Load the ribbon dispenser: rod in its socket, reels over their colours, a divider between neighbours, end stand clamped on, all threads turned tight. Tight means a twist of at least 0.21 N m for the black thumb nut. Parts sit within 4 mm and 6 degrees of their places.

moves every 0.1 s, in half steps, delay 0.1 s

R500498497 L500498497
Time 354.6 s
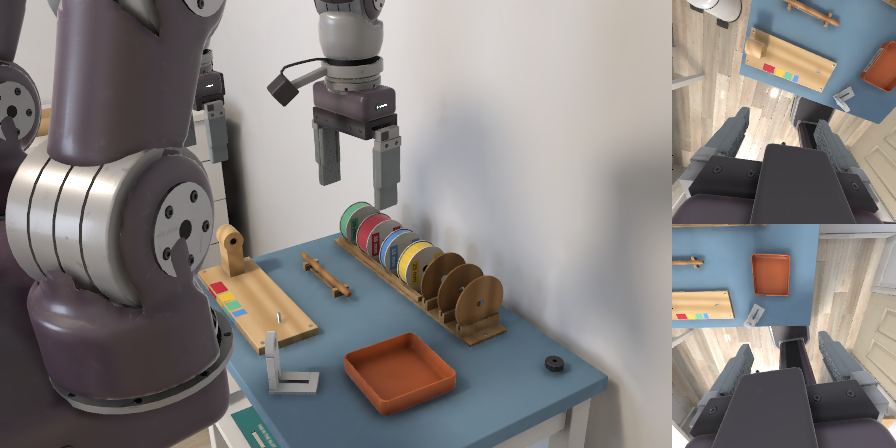C526 R504583443500600499562500422094e481482394 L444593516500600500562500422094e424486471

B500504497
B501515490
B503530481
B505544473
R490500510 B506552468
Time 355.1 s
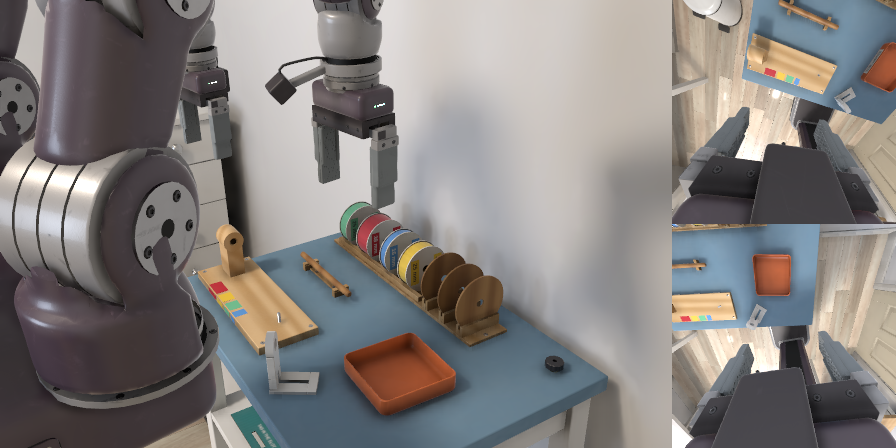C526 R502583447499600500558500419094e476482401 L445592523500600501558501419094e422486480

B506557465
B506555466
B506549469
B504538476
B502525485
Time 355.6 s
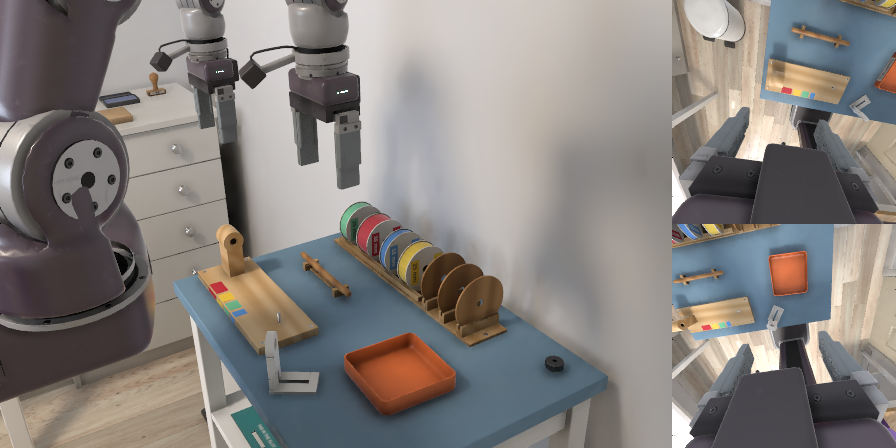C526 R495583461500600499549499413094e466482414 L446593542500600500549500413094e420486499

hold
hold
hold
hold
hold
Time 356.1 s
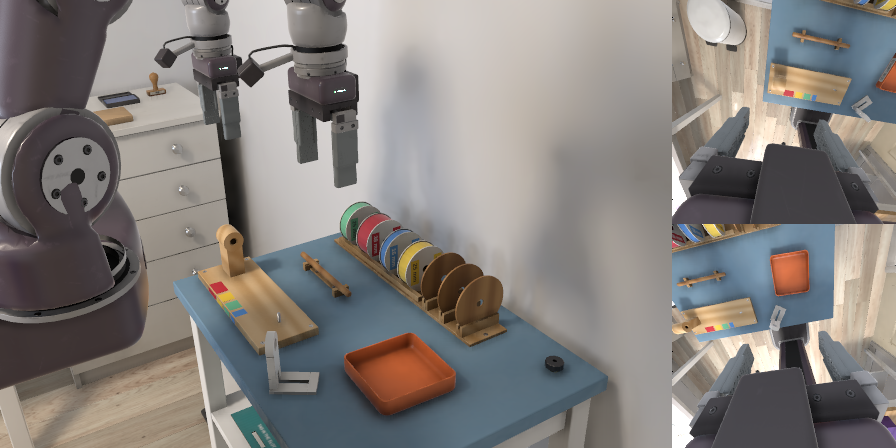C526 R495583461500600500548500412094e464482418 L448592544500600501548500412094e420485504

hold
L497498500
hold
hold
hold
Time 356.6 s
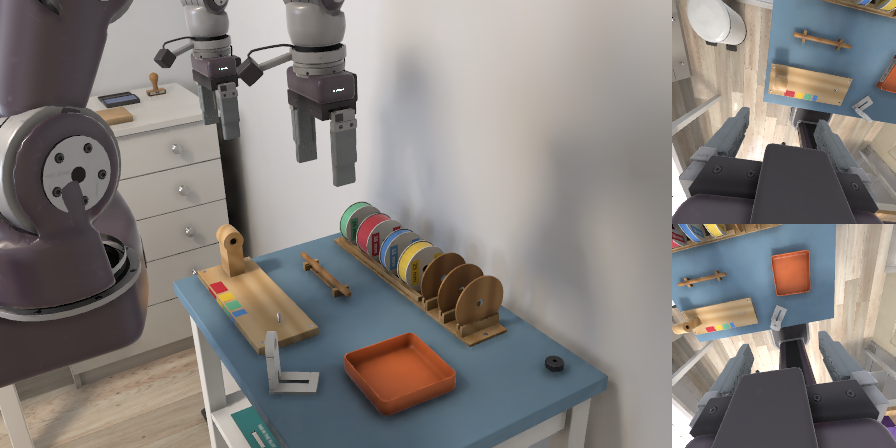C526 R494584463500600499548499412094e464482418 L447593545500600500548500412094e420486504

hold
R499504498 L499504498
R499516498e500518500 L499514498e500518500
R497530497e500534500 L499530498e500534500
R499544496e500544500 L499542496e501546502
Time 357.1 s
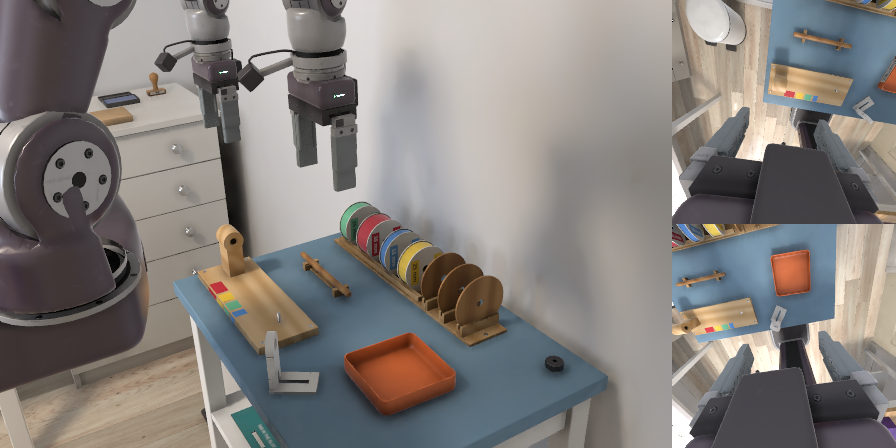C526 R494586463500600499548499412094e464483419 L447595545500600500548500412094e420487504

R500552497e504548505 L499552496e504548505
R500550497e504548505 L499550496e503548503
R499542498e500544500 L499542498e501544502
R497540497e500542500 L499540498e500544500
R499542496e500544500 L499542496e500544500
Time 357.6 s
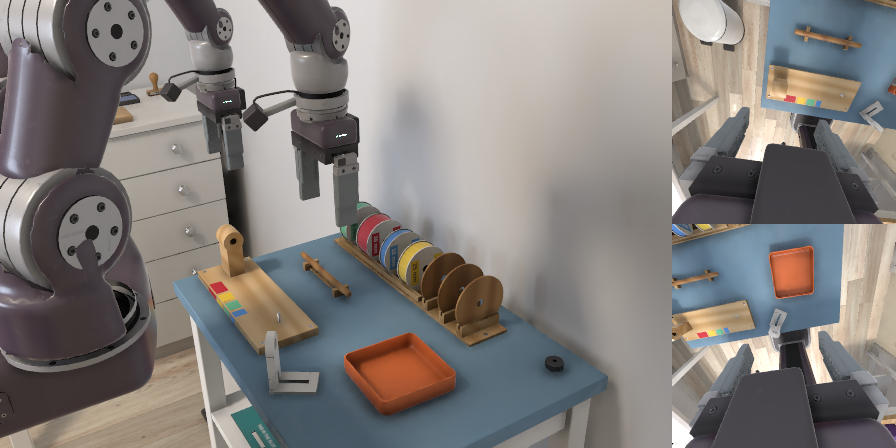C526 R494600462500600499548499412094e464497419 L447609545500600500548500412094e420501505

R500542497e500544500 L500540497e500544500
R500542497e501546502 L500542497e501544502
R499540498e500544500 L499540498e500544500
R499536498e499542498 L499536498e499542498
R497528497e496538495 L499528498e496538495
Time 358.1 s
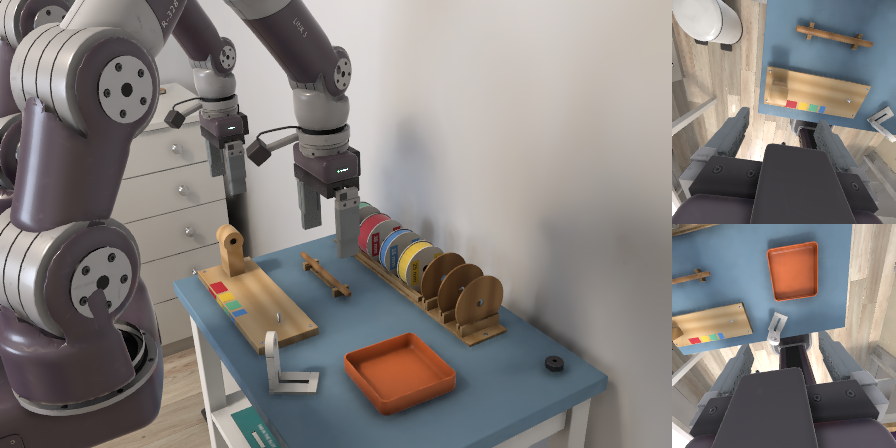C526 R494611463500600499548499412094e464508419 L447620545500600500548500412094e420512505

R499516496e497524497 L499514496e496522495
L499502496
hold
R499500498
hold
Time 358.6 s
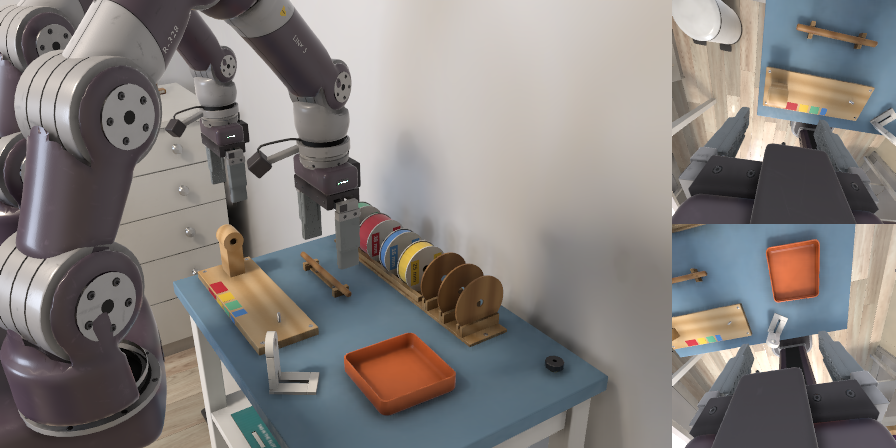C526 R494613462500600499548500412094e464511418 L447622545500600500548500412094e420515504

L500500497500500500494
R498498481 L512504493500488500500
R497498461 L531510487500470500489
R495500444 L549518480500450500500
R495500434 L562524477502438499491
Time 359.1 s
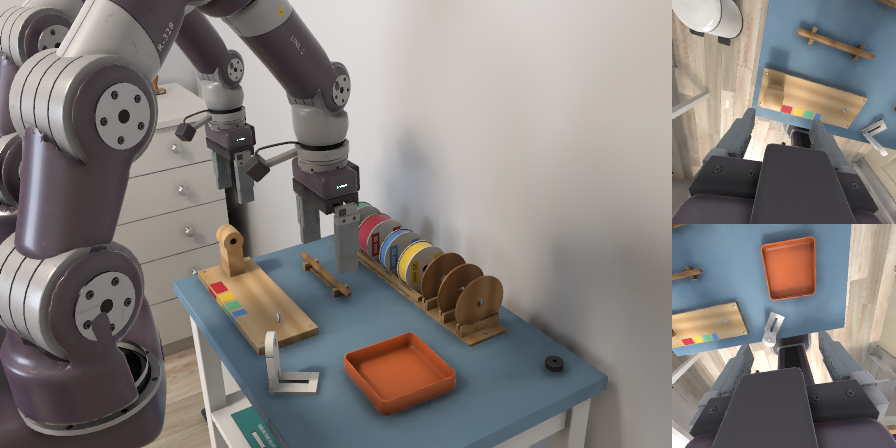C526 R494613458500600500548500412094e463510416 L451624543500600500560500420079e422516504

R494498430 L567528478502432499500
R494498430 L567532481502432499493
R494498430 L567538486502432499500
R495500431 L563544492500430497493
R494498430 L561548499500430497500
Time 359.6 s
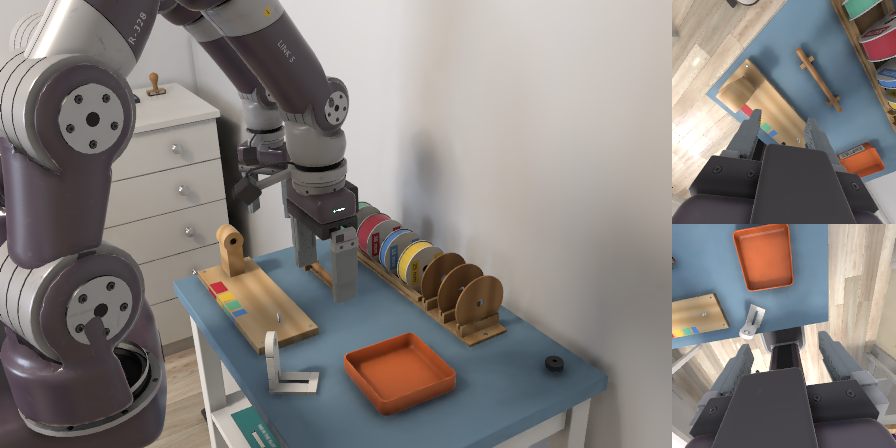C526 R493613440500600500548500412094e460505406 L469633539499600501595501468055e433524505

R492498431 L559550503500430497494
R493498435 L559552503502432499500
R495500444 L558552501502432499496
R497500461 L551548502502438499500
R498498481 L544538503500448497500
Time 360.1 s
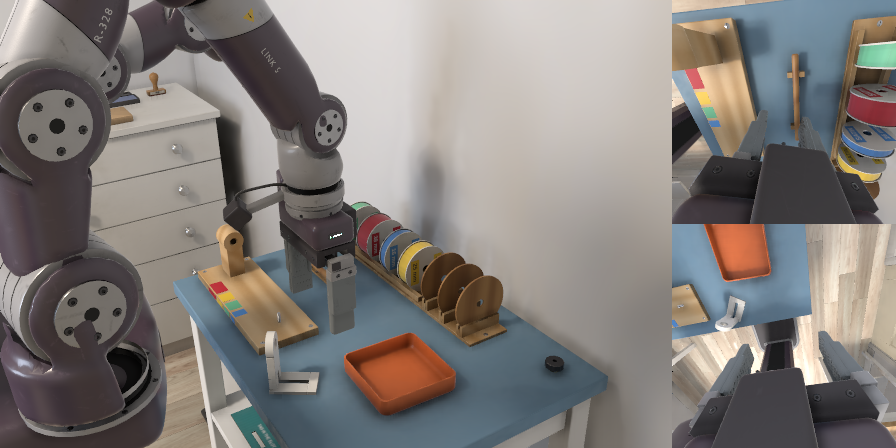C526 R492613424499600500548500412094e457502396 L485648540499600500594501534046e447542508

L528524503500466497500
L511510501
L502500499502496499500
hold
hold
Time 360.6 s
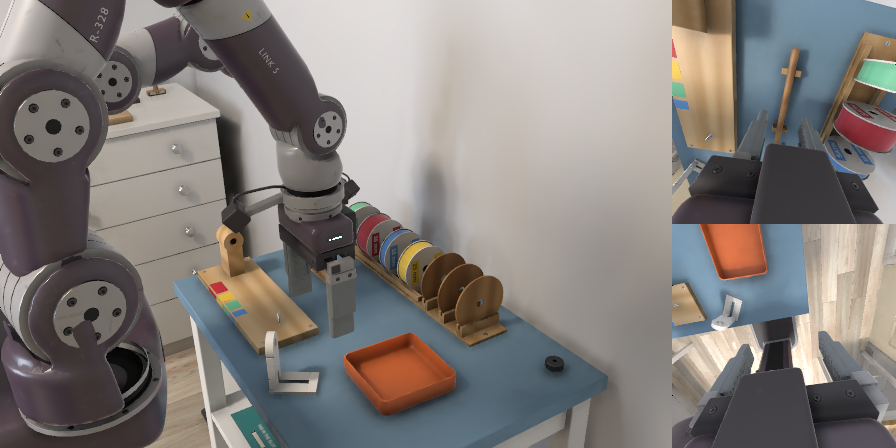C526 R491613424500600499548500412094e456502396 L489651540500600500587500549046e449546509

hold
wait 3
R497498497
L496496498
hold
hold
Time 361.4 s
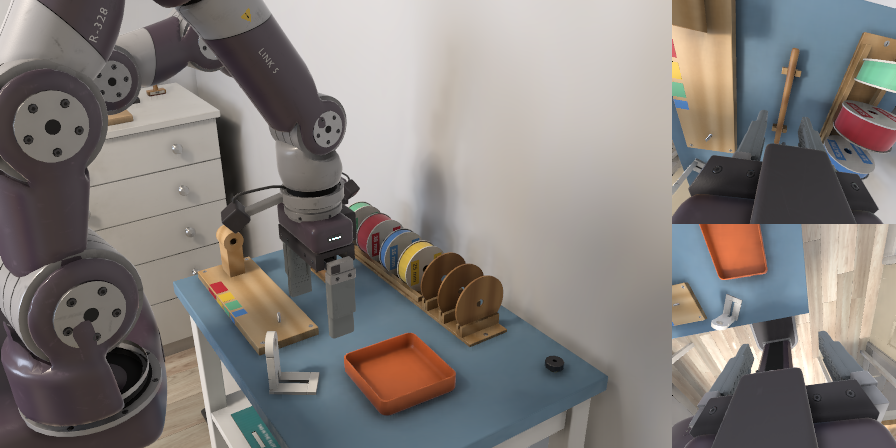C526 R491613424499600499548500412094e456502396 L489651540500600500587500548046e449545509

hold
L499514498500500500496
L500532500502500499489
L500548500
L500554500
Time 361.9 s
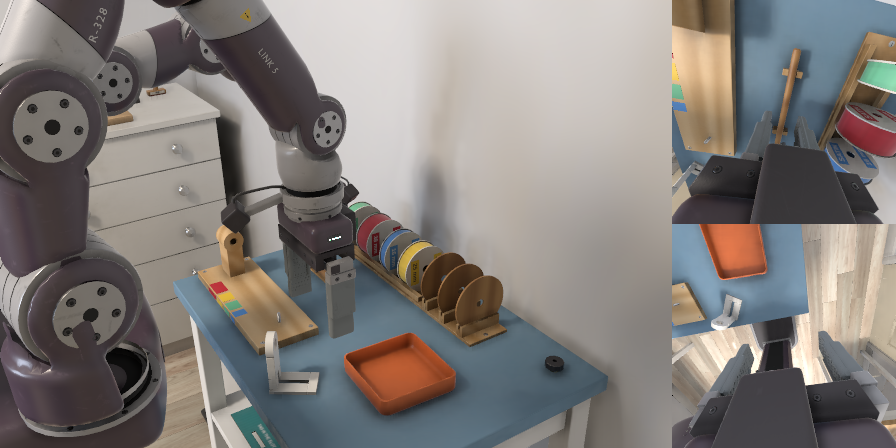C526 R491613424500600499548500412094e456502396 L489655541500600501587499549035e450550510

L499550498
L500540500
L499532498
L499526498
L499514498
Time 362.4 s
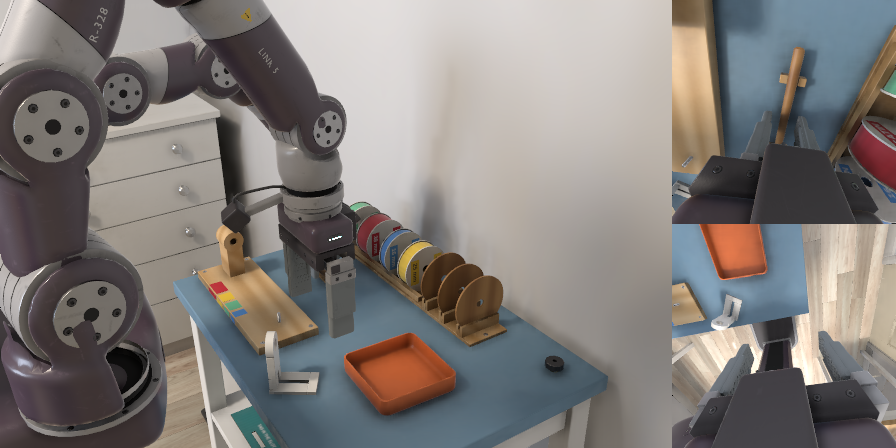C526 R491613424500600499548500412094e456502396 L489666541500600501587499549035e452557511

L499504498
hold
L499498498500500500465
hold
hold
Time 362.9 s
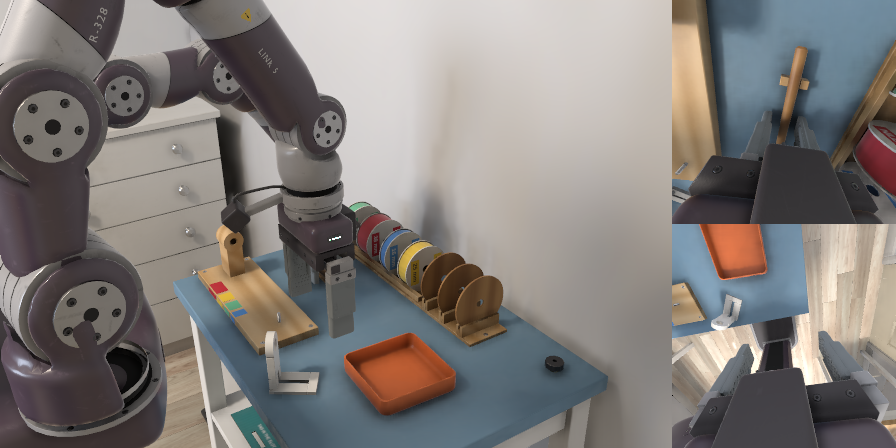C526 R491613424499600499548500412094e456502396 L489668541500600501587499548026e452559511

hold
hold
hold
L492478494
L484456487
L470434476
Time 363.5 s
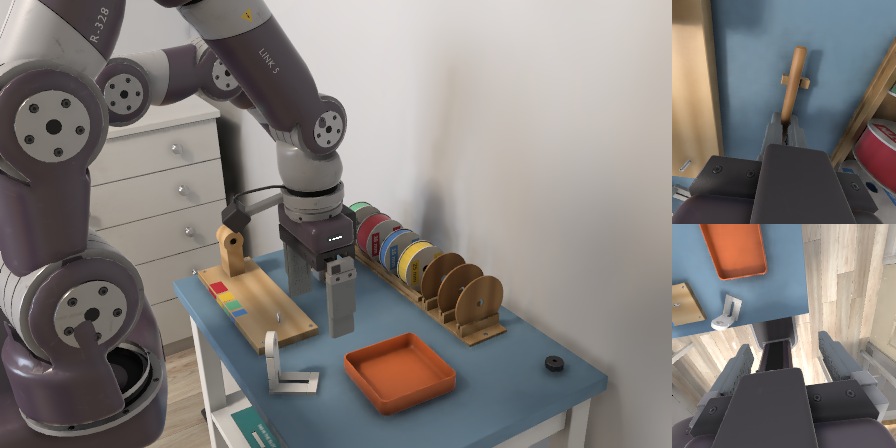C526 R492613424499600499548500412094e456502396 L488666540501600501587499548011e452558511

L452426464
L432438450
L418460438
L412478435
L414486436
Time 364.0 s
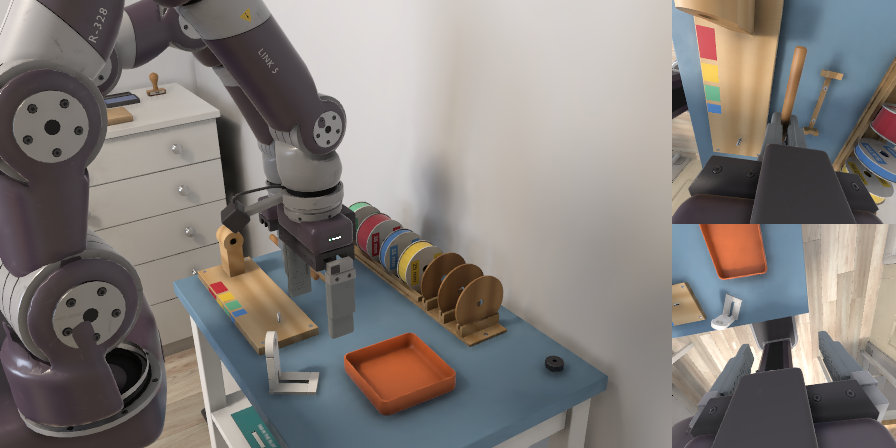C526 R491613424499600499548500412094e456502396 L473652529501600502587498548011e444537505

L428492448
L447494461
L471496477
hold
hold
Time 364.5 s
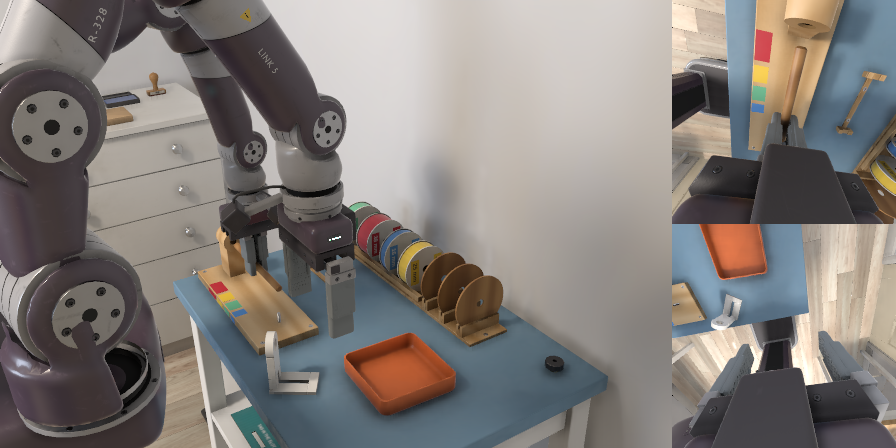C526 R491613424499600499548500412094e456502396 L460651518501600501587499549011e438529501

hold
hold
hold
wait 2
L494498508
L490496516
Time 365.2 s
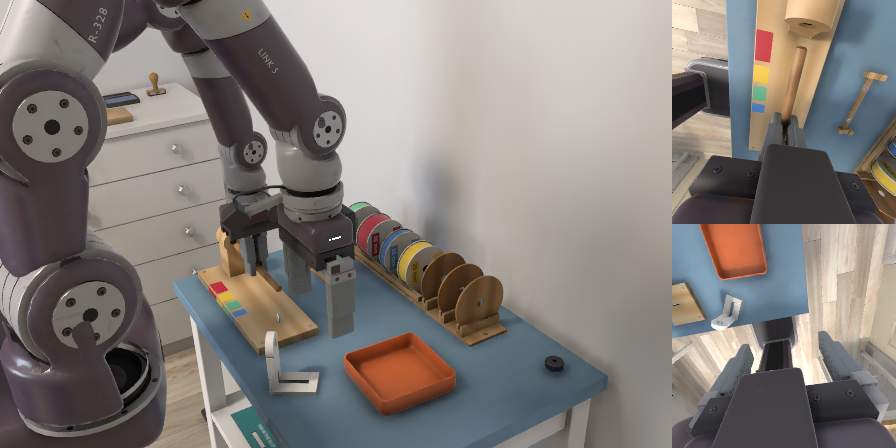C526 R491613424499600499548500412094e456502396 L460651519500600501587499548011e438529501

L488496517
L491498515
L491500515
L490498516
L485498520
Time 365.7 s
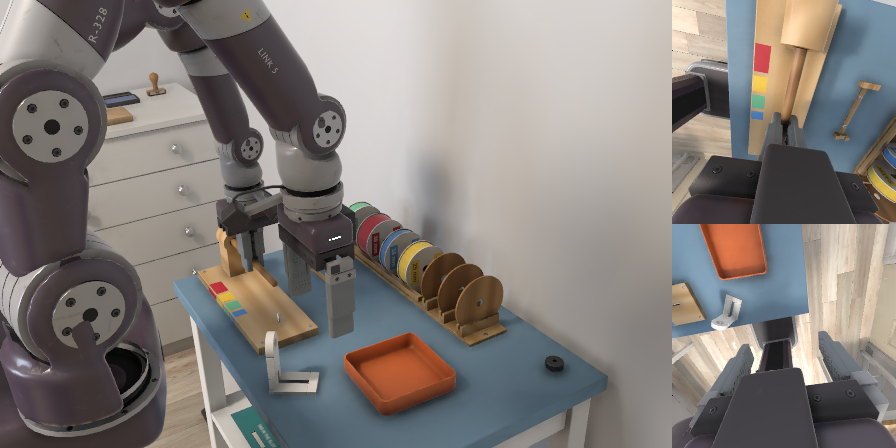C526 R491613424499600499548500412094e456502396 L458651523500600501587499549011e437530503

L484498524
L485498526
L487498521
L488498517
L490498513
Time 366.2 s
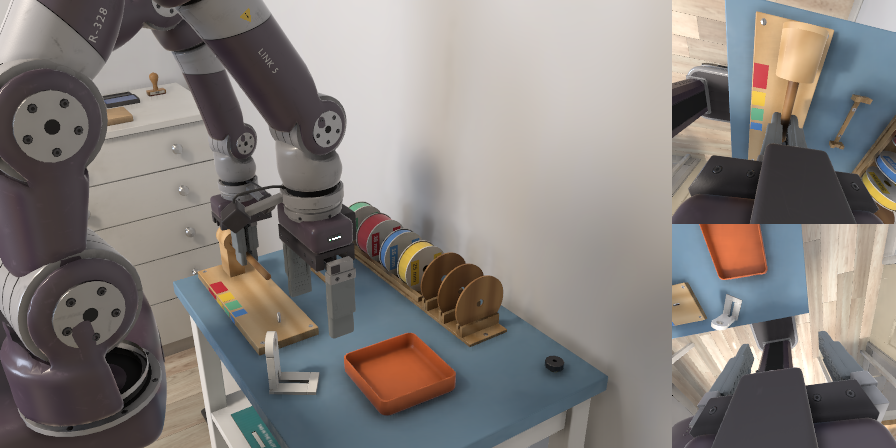C526 R491613424499600499548500412094e456502396 L454650529501600501587499549011e433530508

hold
hold
hold
L498498501500500500521
hold
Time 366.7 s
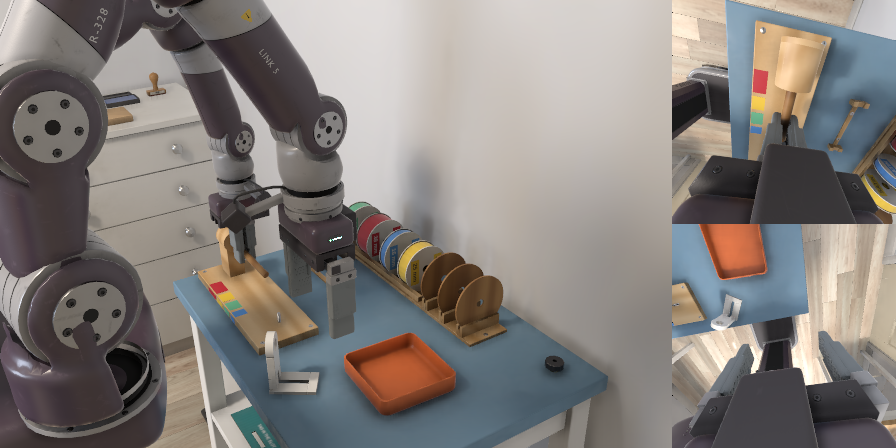C526 R492613424499600499548500412094e456502396 L453650530500600501588499548011e433530508

hold
hold
L499498498
hold
hold
L502482496
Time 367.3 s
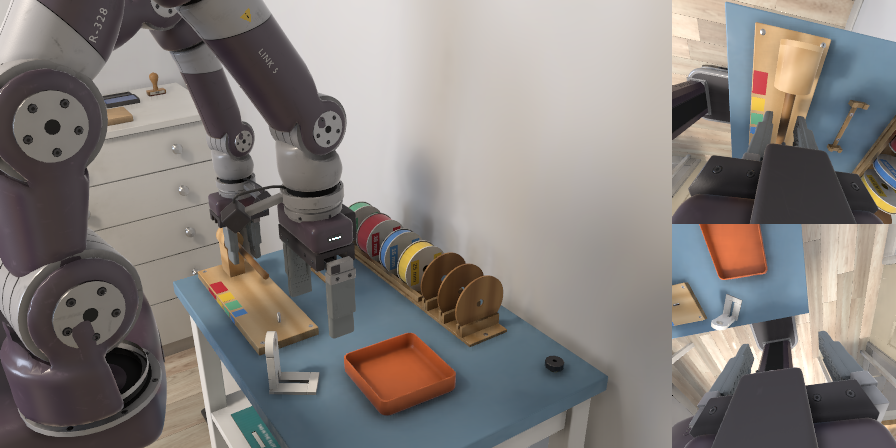C526 R491613424499600499548500412094e456502396 L453650531500600501588499548032e433530508

L508462494
L520448496502506499500
L533446502502516499506
L551460515506534498500
L567480528510552497505
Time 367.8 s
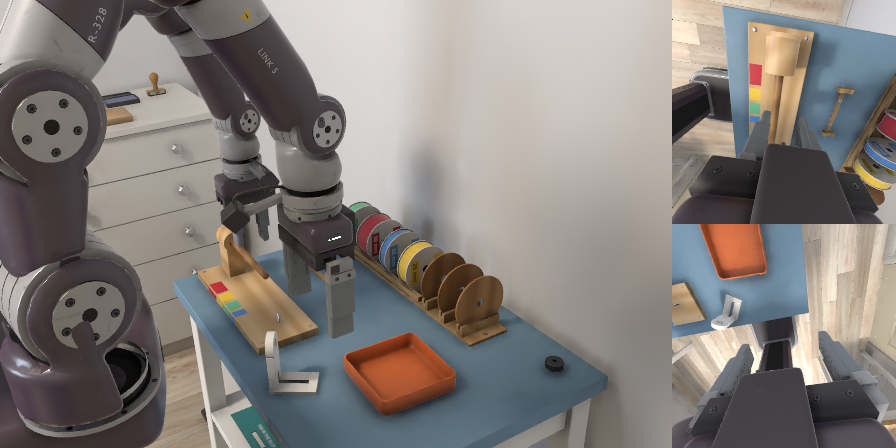C526 R491613424500600499548500412094e456502396 L458640531501600502591498541038e432525504

L575494534513560497500
L579496536515562496505
L579498536515564496500
L579496536513564494505
L579496536513564494500
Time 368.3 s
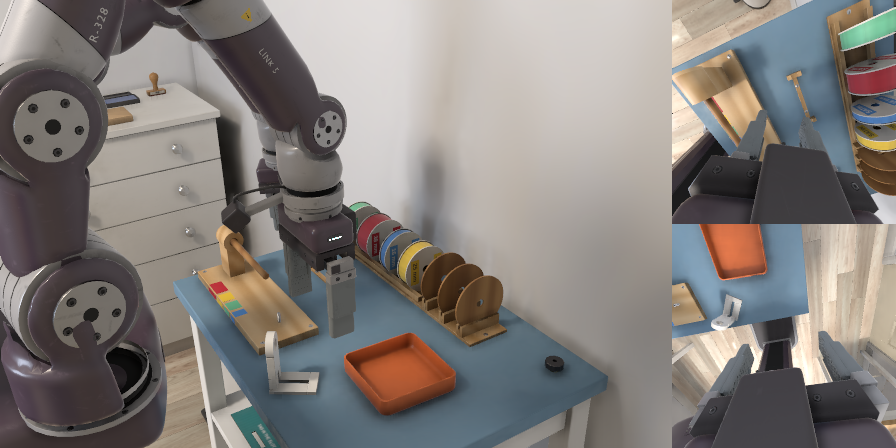C526 R491613424500600499548500412094e456502396 L478639540507599511599494487053e439529504

L582496536513562494505
L582498536513564494500
L581498535513562494505
L581496535515562493500
L576496533513562494503
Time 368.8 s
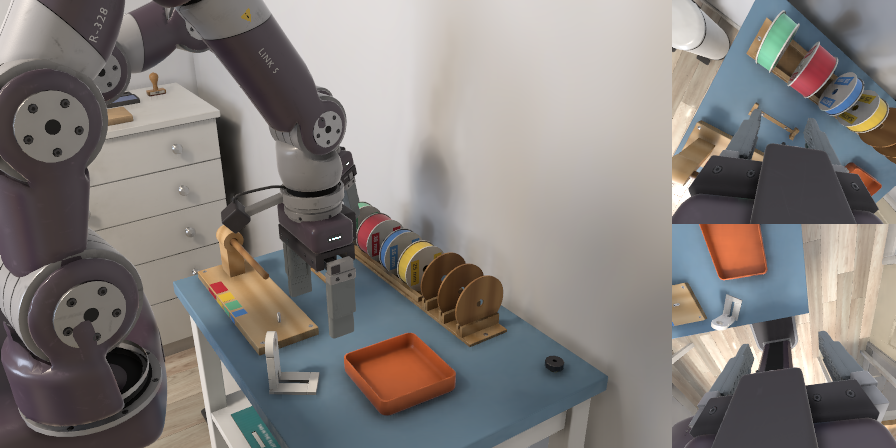C526 R491613424500600499548500412094e456502396 L502638551519597515573496431063e447541508

L567498528512554495500
L552498522510542497500
L530498511507524496500
L511498504
hold
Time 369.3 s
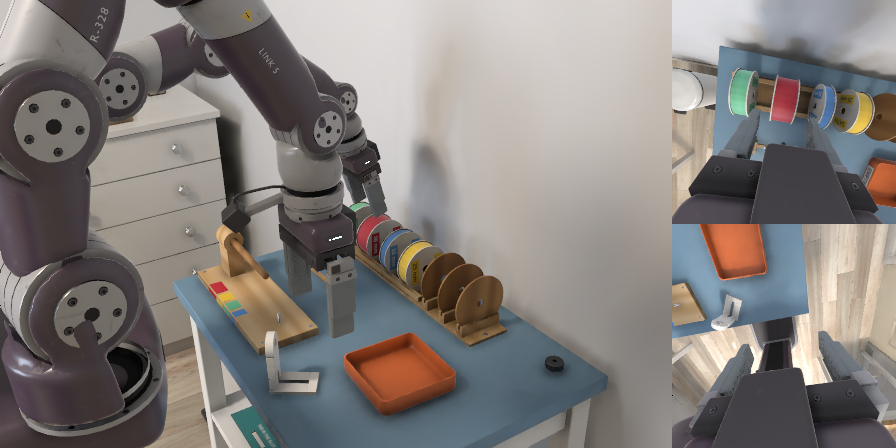C526 R491613424500600499548500412094e456502396 L513638556526596515548500412066e451548510

hold
hold
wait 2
L500512500
L504528502500500500497
L508540504
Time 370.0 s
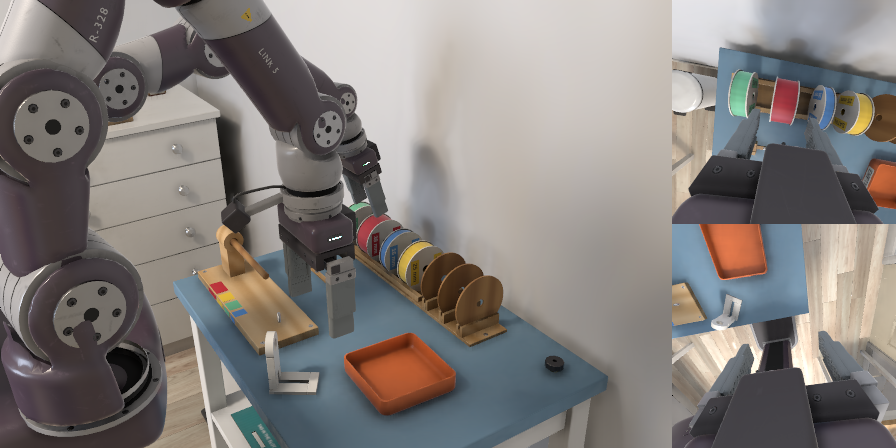C526 R491613424500600499548500412094e456502396 L513640556526595515548500413064e452551510

L511542507
L509540505
L508532504
L504516502
L500504500
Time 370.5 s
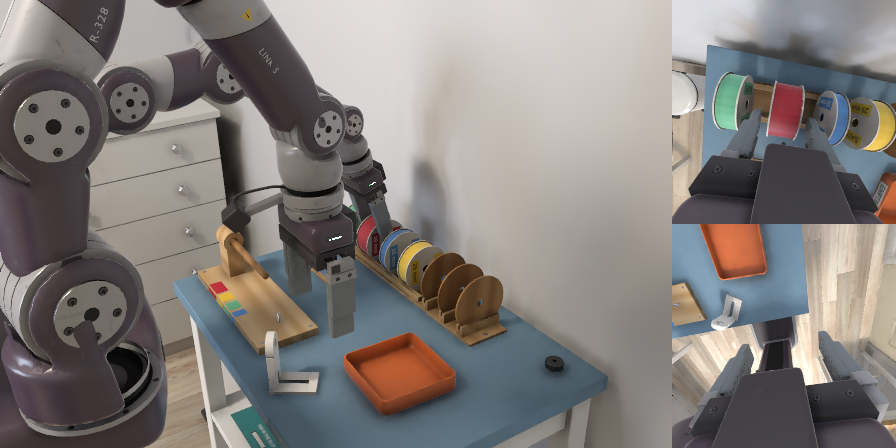C526 R491613424500600499548500412094e456502396 L516650558526596515548500413063e454561512

hold
L499498498499500498460
L499498498500500500460
L499498498500500500460
L499498498502500499490
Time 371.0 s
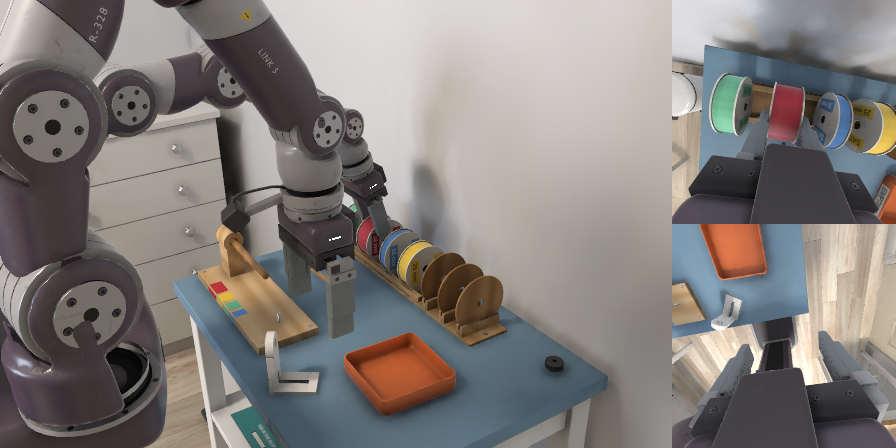C526 R491613424500600499548500412094e456502396 L516651558526595515548500412041e454561512

L499498498502500499490
L499498498500500500490
hold
hold
hold
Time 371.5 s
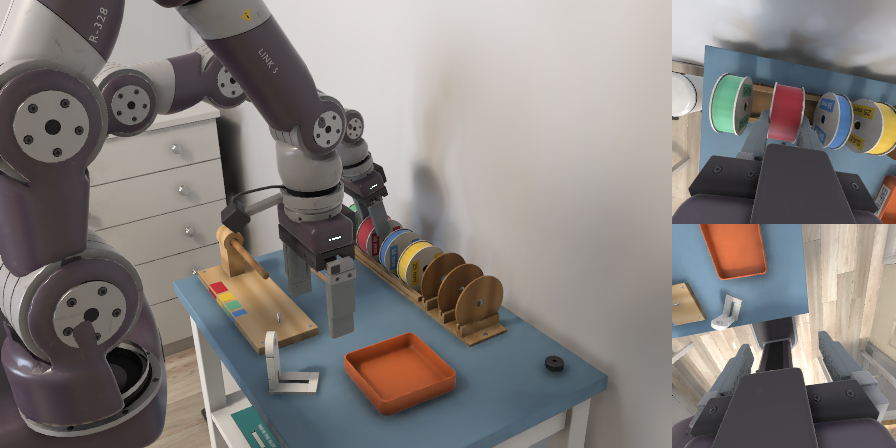C526 R491613424499600499548500412094e456502396 L516651558526595515548500412041e454561512

hold
L493478495
L483458488
L456446474496500508500
L430448459491500515500
L419458437490500519500
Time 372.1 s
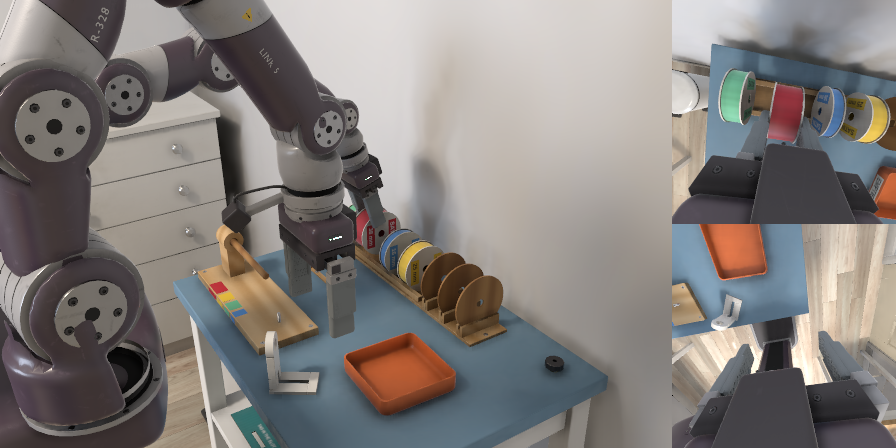C526 R491613424499600499548500412094e456502396 L510643554524596513548500412041e450547510

L421474420490500519500
L434488401491500515500
L448496393493500511500
L454500388495500509500
L454500390496500508500
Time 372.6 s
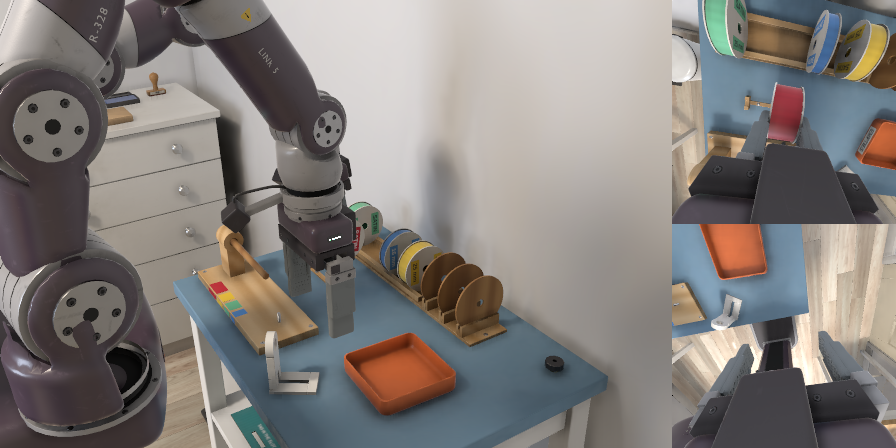C526 R491613424499600499548500412094e456502396 L495639535513599508548500413041e446534501

L449502394495500507500
L442504398494500508500
L429506408493500511500
L422508422492500512500
L432508442493500511500
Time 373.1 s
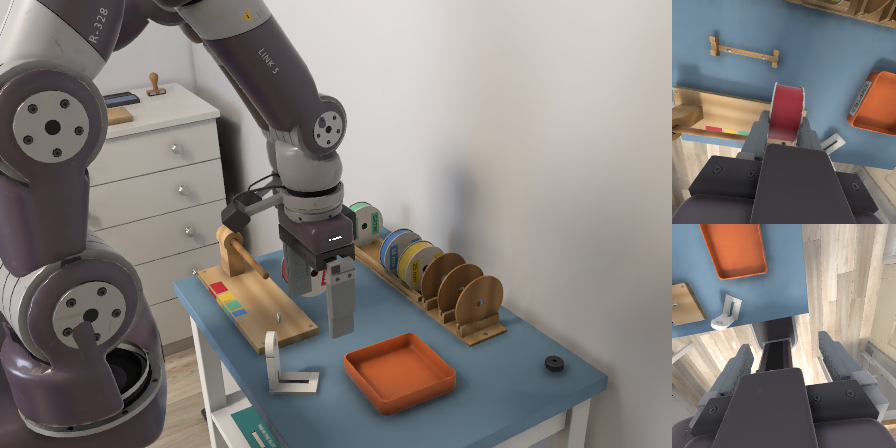C526 R491613424499600499548500412094e456502396 L481640508507600504549501413041e443525489

Re500502500 L447506461495500509500e498488491
L471502480
hold
hold
L497498500
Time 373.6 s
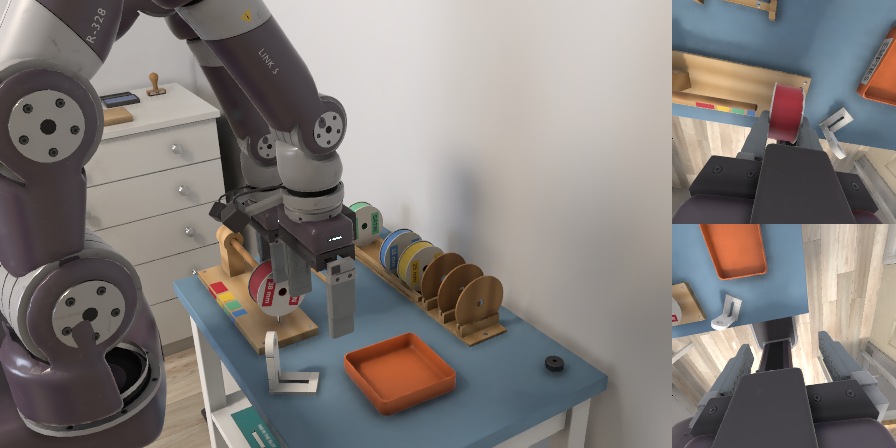C526 R491613424499600499548500412094e456502396 L471641499501600501549500413041e442522486

hold
hold
L499498498
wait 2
L492498512
L485500523
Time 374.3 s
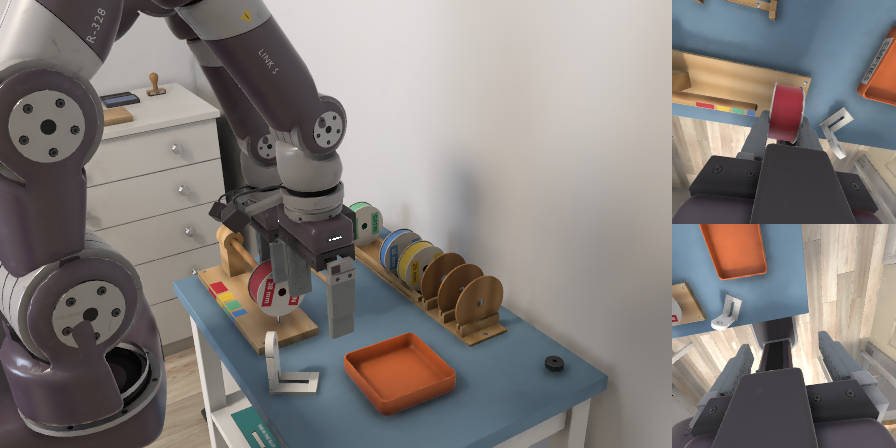C526 R491613424499600499548500412094e456502396 L471641499501600501549500413041e441522486

L482500525
L484498521
L487498521
L485498528
L476498543
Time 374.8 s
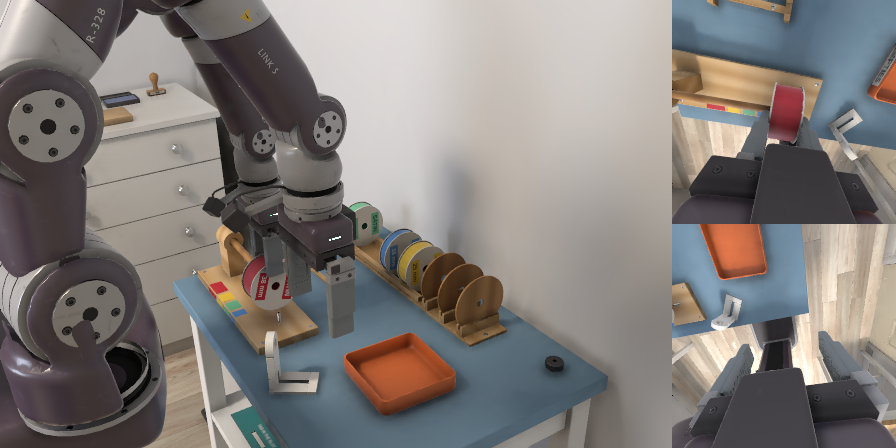C526 R491613424499600499548500412094e456502396 L467642505501600500549500413041e439522490

L468498555
L463498562
L463496565
L464496563
L464496563
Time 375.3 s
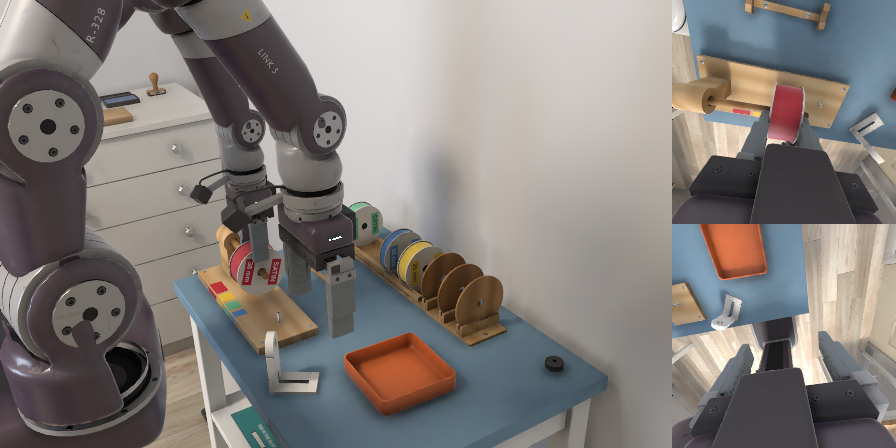C526 R491613424499600499548500412094e456502396 L459642519501600500549500413041e434523499

L464498563
L466498562
L473498549
L481498534500500500510
L488498517500500500505
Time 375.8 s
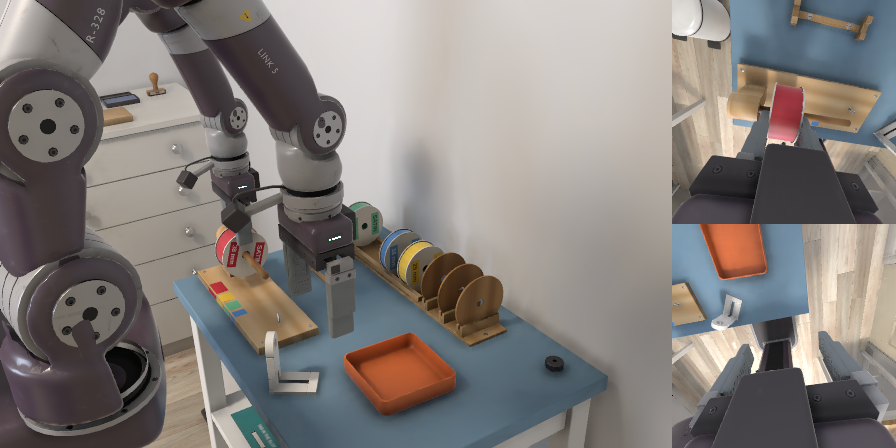C526 R491613424499600499548500412094e456502396 L451641535501600500549500413041e428524507

hold
hold
hold
hold
hold
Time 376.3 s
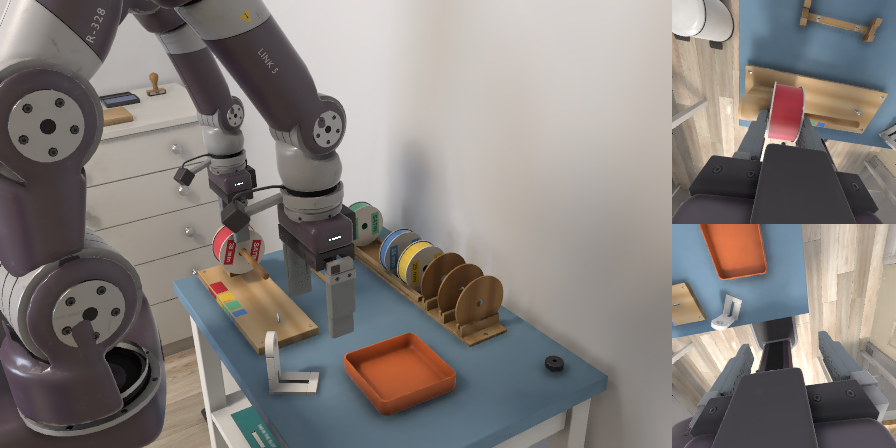C526 R491613424499600499548500412094e456502396 L449641537501600500549500413046e427525509

L508482504
L519466508
L539450509502500499500
L558446507502500499497
L578464490503500495500
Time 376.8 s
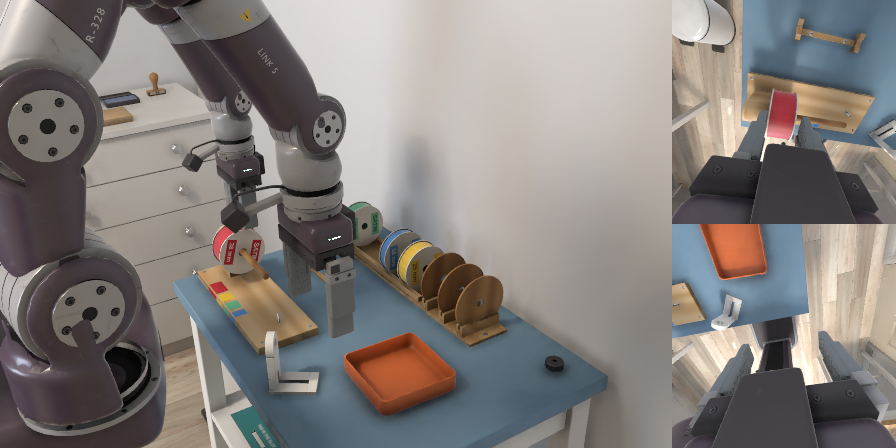C526 R491613424500600499548500412094e456502396 L457633539501600501549500413043e428521505

L592492473504500492497
L599506462505500491500
L602508460505500491500
L601508458504500489500
L599508460505500488496
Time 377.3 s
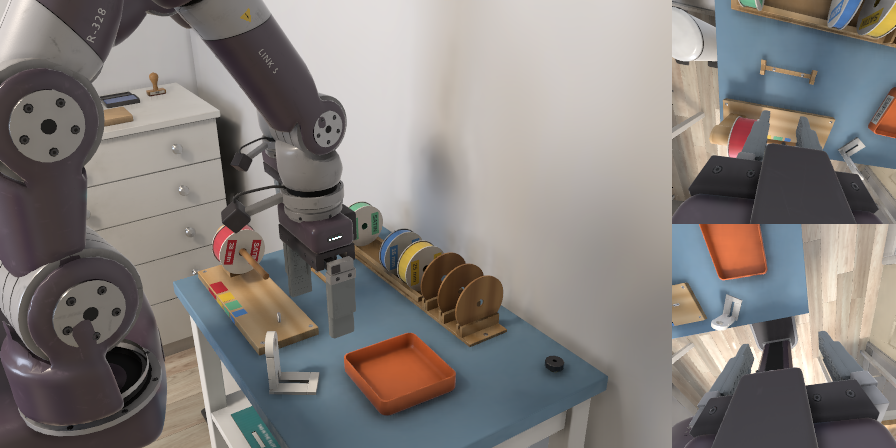C526 R491613424500600499548500412094e456502396 L480633532507600505549501413040e437524501

L599508460505500488500
L600508461505500488500
L600508461504500489500
L600508461504500489495
L600508461505500488500
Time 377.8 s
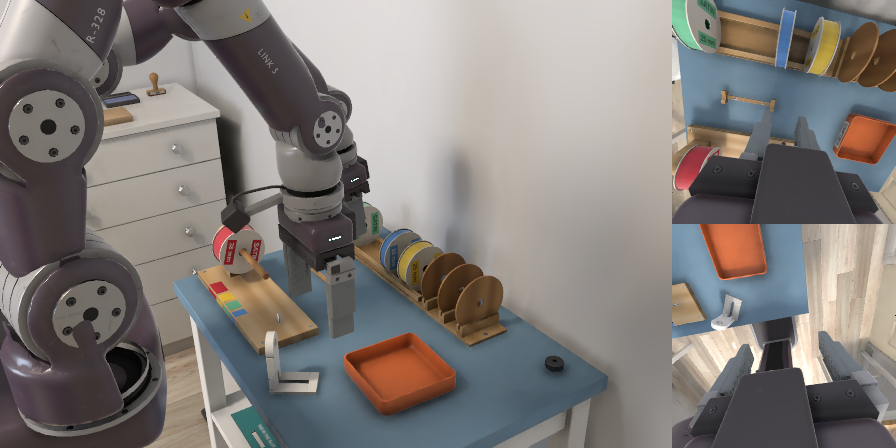C526 R491613424500600499548500412094e456502396 L506635523515598509549501413031e449532494

L600508461505502488500
L599508462505502488500
L594508464505500488497
L580508468505500491500
L561506476504500492500
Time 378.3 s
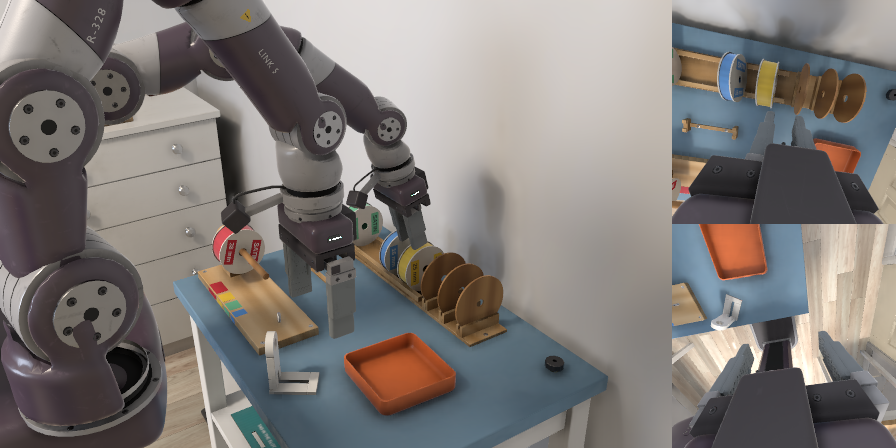C526 R491613424500600499548500412094e456502396 L531637514523596514549501413028e461544487

L535502486
hold
hold
hold
hold
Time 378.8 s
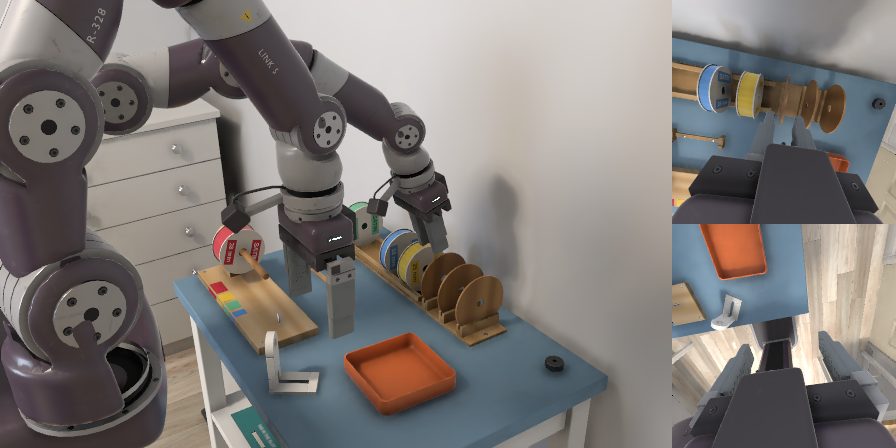C526 R491613424499600499548500412094e456502396 L538638511526595515549500413028e464550485

hold
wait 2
L501512502
L507526505500500500497
L509540505
L512542505
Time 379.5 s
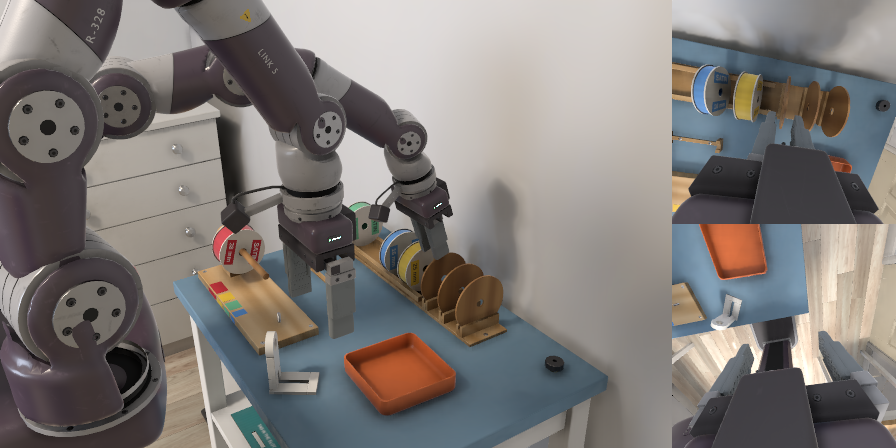C526 R491613424499600499548500412094e456502396 L539643512526596515549500413025e466555486

L509538505
L507530505
L504516502
hold
hold
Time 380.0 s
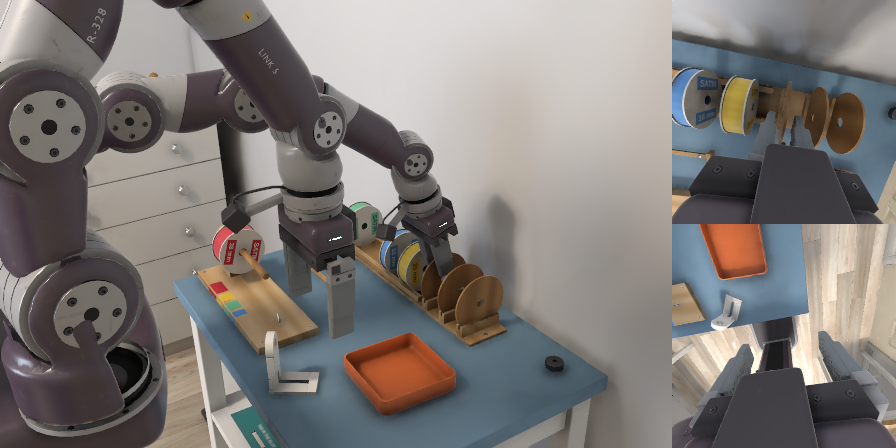C526 R491613424499600499548500412094e456502396 L541650513526595515549500413025e468562487

L497498500500500500476
hold
hold
hold
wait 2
L492480496
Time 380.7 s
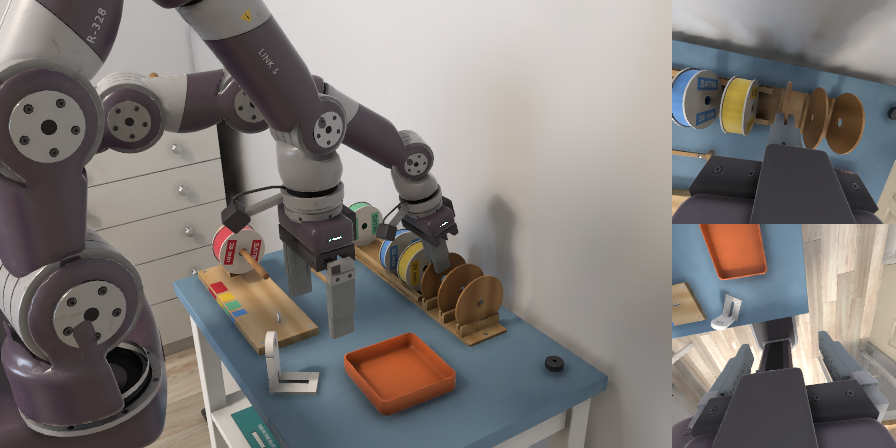C526 R491613424499600499548500412094e456502396 L541650513526595515549500413003e468562487

L482460491
L458446478497500505500
L429448465491500515500
L407460463490500519500
L392476470490500519500
